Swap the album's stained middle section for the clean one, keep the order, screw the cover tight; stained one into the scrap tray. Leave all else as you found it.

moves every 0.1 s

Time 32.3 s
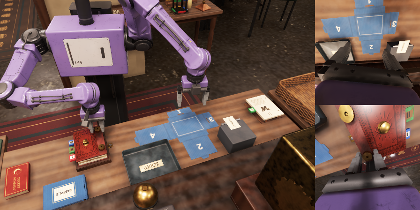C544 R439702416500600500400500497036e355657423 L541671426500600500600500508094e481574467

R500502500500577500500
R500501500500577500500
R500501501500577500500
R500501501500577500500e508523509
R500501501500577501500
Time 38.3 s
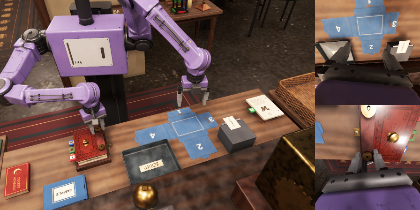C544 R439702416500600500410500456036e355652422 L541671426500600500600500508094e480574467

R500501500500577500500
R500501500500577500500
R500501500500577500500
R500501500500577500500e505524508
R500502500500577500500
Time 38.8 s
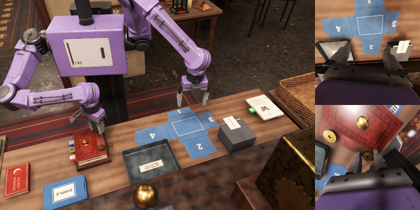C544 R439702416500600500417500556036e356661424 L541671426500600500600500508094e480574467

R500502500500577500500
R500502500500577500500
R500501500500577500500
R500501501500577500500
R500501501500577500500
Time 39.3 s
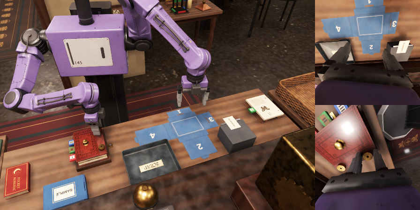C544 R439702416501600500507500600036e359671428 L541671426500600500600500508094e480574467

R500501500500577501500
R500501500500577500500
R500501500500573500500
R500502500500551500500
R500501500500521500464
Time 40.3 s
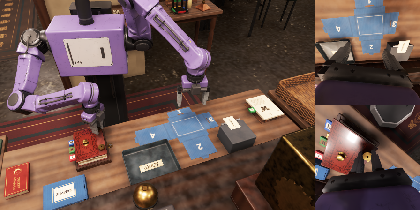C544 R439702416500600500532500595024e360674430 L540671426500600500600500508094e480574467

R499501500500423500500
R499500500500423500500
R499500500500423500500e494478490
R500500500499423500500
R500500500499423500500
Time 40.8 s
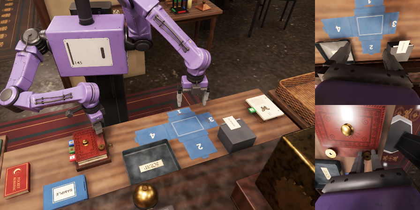C544 R439702416500600500435500576024e357666426 L541671426500600500600500508094e480574467

R500500500499423500500
R500500500500423500500
R500500500500423500500
R500500500500423500500
R500500499499423500500
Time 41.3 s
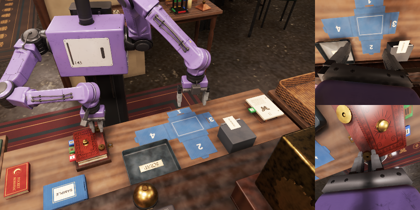C544 R439702416500600500402500481024e355656423 L540671426500600500600500508094e480574467

R500500499499423500500e498476495
R500500499500423500500
R500500500500423500500
R500500500500423500500
R500500500500423500500
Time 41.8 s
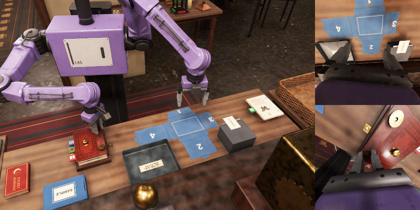C544 R439702416500600500466500406024e355647421 L541671426500600500600500508094e480574467

R500500500500422500500e499479498
R500500500500422500500
R500500500500422500500
R500500500500423500500
R500499500500423500500
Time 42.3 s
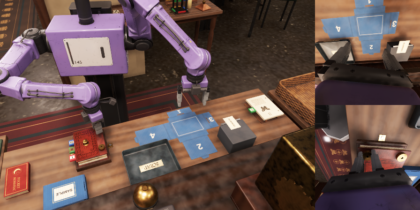C544 R439702416500600500565500424024e355639420 L541671426500600500600500508094e481574466

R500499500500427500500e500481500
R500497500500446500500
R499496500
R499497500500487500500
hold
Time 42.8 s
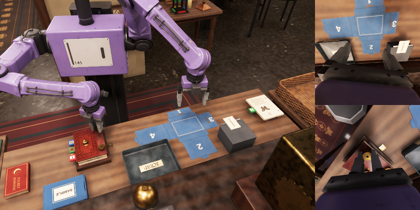C544 R439700416500600500596500472024e356634420 L541671426500600500600500508094e480574467

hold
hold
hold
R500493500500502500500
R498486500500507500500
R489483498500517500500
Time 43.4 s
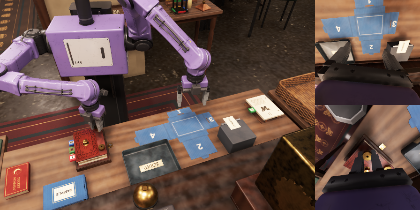C544 R438698416500600500595500469024e355633420 L541671426500600500600500508094e480574467

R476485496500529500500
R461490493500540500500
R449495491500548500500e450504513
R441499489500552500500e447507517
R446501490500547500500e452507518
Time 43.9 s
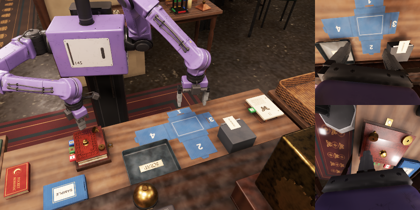C544 R422694413501600500563499423000e341633424 L540671426500600500600500508094e480574467

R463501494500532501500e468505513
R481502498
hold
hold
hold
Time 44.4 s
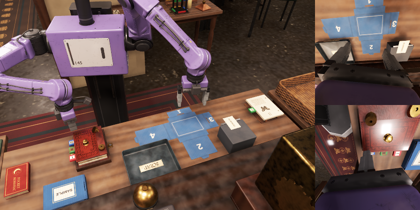C544 R415694411500600500546500411000e333635427 L541671426500600500600500508094e480574467

R500501500500500500540
hold
R500501500
hold
hold
R501501501501500499500
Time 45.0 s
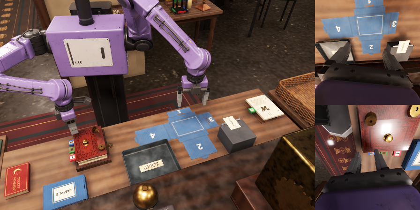C544 R415694411500600500546500411039e333635427 L541671426500600500600500508094e480574467

R503501501501501496500
R506502501503501493500
R510503502504502489500
R513504502506502485500
R515504502508503482500
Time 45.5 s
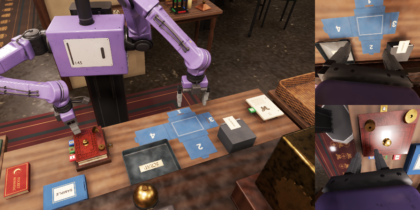C544 R418695412512599505544499410039e330638428 L541671426500600500600500508094e480574467

R517504502508503480500
R517503502509504479500
R518503503509504478500
R518502502509504478500
R518502502508504478500
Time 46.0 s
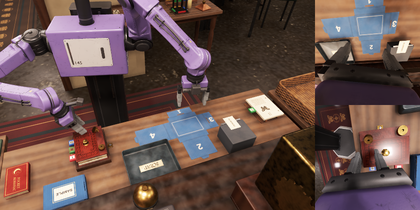C544 R425696413540590516539499408039e325648432 L541671426500600500600500508094e480574467

R517502502508504479500
R517502502508504480500
R515502502508503481500
R513501502507503484500
R509501501505502488500
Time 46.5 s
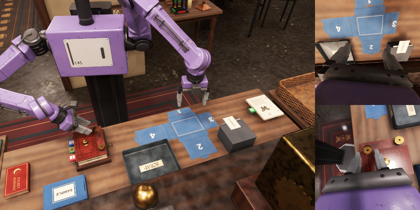C544 R431696414561576523535500406039e322657437 L541671426500600500600500508094e480574467

R506501501503501492500
hold
hold
hold
hold
R503504501
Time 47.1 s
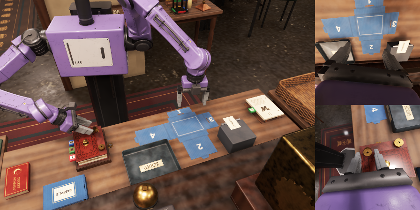C544 R432696414565572524534500406039e321659438 L541671426500600500600500508094e480574467

R506507502
R508510503
R509511503e507508498
R509511503
R509510503
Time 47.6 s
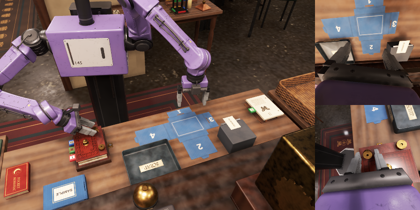C544 R435699415565572524534500406039e323662437 L541671426500600500600500508094e480574467

hold
hold
hold
R501501501500500500460
hold
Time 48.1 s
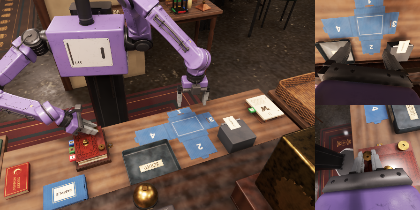C544 R437701416565572524534500406024e324663437 L541671426500600500600500508094e480574467

hold
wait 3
R500500500
R499495500
R498489499
R498485499
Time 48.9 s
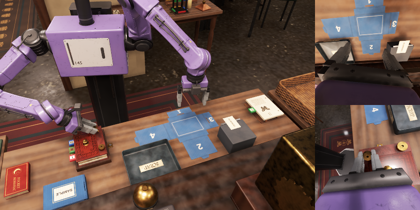C544 R436698416565572524534500406024e324662437 L541671426500600500600500508094e480574467

R498484499
R498489500
hold
R499498500
hold
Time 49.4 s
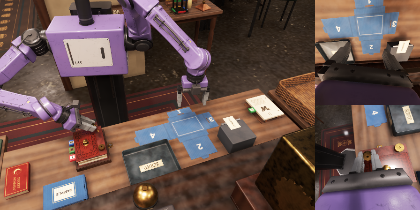C544 R436695416565572524534500406024e323660437 L541671426500600500600500508094e480574467

hold
hold
R496501499502504502500
R491501497504509503500
R483501496507517506500
R476500494510523509500
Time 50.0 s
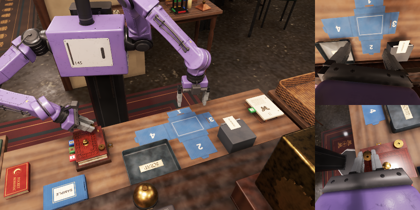C544 R434695415565573521527504404024e321659438 L541671426500600500600500508094e480574467

R469500494512528512500
R465500493513532515500
R462501492513533518500
R461501492512534520500
R460501492511534522500e491483504
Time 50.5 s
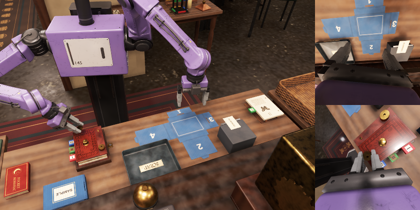C544 R420694412555583508484521404024e314654442 L540671426500600500600500508094e480574467

R459502493509534523500
R458501493508533525500
R457502493507532526500
R458502494507530528500
R461506494506530528500
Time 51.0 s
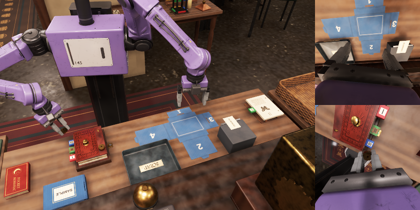C544 R404695409527596500438517424024e312647442 L540671426500600500600500508094e480574467

R465516495505530525500
R470528496504531520500
R479542498503531513500
R488550500502528507500
R495547500501523503500e504523501
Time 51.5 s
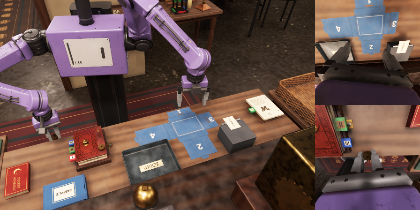C544 R393706407501600500410501456024e315647439 L541671426500600500600500508094e480574467

R499538500500517501500
R500527501
R500519501
R500512500
R500506500500501500500
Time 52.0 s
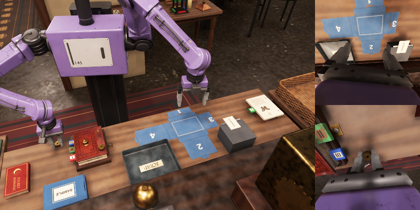C544 R393717407500600500405500470024e316653440 L541671426500600500600500508094e480574467

hold
hold
hold
R500502500500500500513
hold
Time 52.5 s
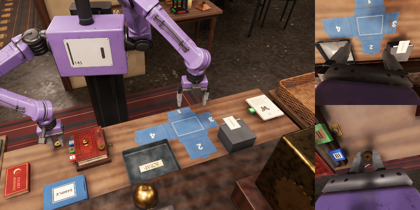C544 R393717407500600500404500471037e316653440 L541671426500600500600500508094e480574467

hold
hold
R500497501
R500490500
R500478500500506500500
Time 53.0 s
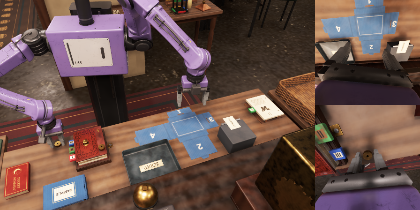C544 R393715407500600500404500471037e316652440 L541671426500600500600500508094e480574467

R500465500500515500500
R503453499500527500500
R507445499500536500500
R518448496500542500500
R533460491500545500500
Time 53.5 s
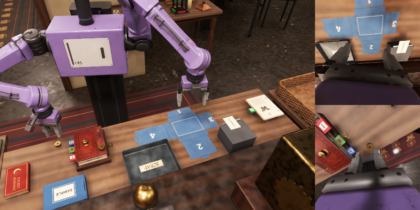C544 R396697406500600499401500511037e317647438 L540671426500600500600500508094e480574467

R548475486501546500500e544502468
R559488483501544500500e554508466
R564495482501543500500e561512468
R566499482500542500500e564510472
R566500482499542500503
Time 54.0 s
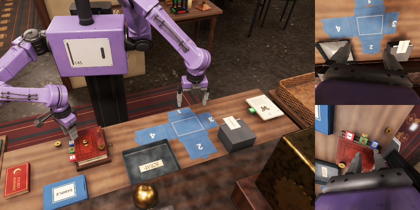C544 R419692400500600501424500565038e337649426 L541671426500600500600500508094e480574467

R567501482499542500500
R564502482499540500500
R560502484500537500500
R550502486499531499500
R539502489499524499500
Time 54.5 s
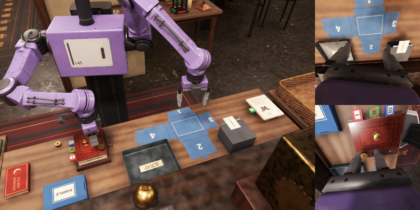C544 R442692394500600501465499594040e362651421 L541671426500600500600500508094e480574467

R525502493499516499500
R513502496
hold
R502501499
hold
hold
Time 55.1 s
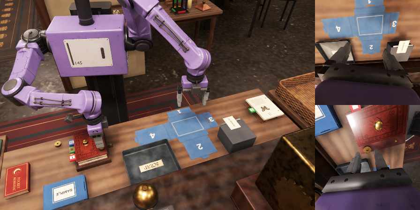C544 R447692393500600500475500597040e369651421 L541671426500600500600500508094e480574467

hold
R500504500500503500500
R500508500500506500497
R500515500500511500500
R500520500500515500500
R500523500500518500500
